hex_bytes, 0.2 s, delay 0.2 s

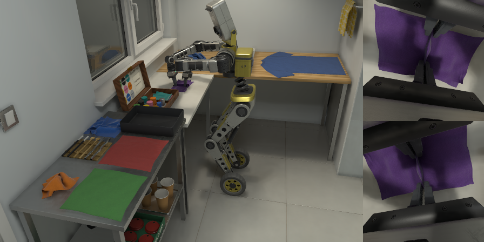R -98 943 2371, 17 98 -5, -26 0 -97, 7. L -21 944 2350, -17 98 5, 26 0 97, 3. Base. Camera 959, -3 48 88, 100 5 0

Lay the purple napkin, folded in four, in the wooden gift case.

80A8037D0800800800F3F8098007C9800800800F9C800800800
